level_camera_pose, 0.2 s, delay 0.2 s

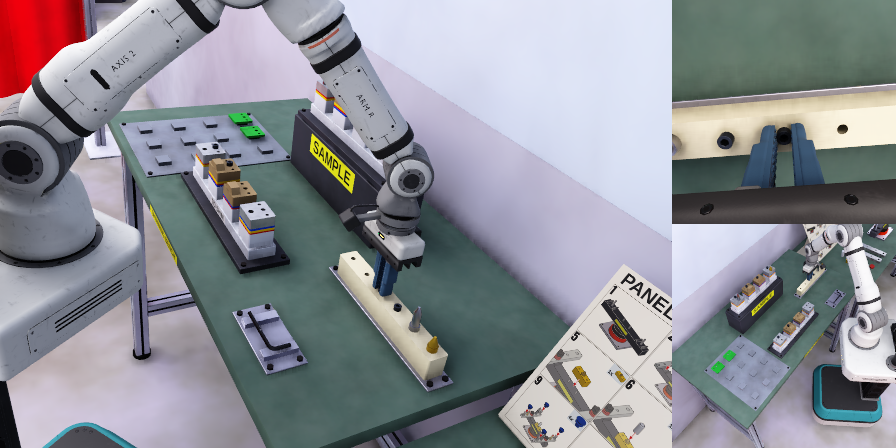R 163 634 827, 0 100 -1, -47 0 88, 12. Base. Camera 691, 7 53 84, 99 -13 0
R541659457500600499453500588012 B500500500

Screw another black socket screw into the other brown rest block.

R541657457500600500453500588000
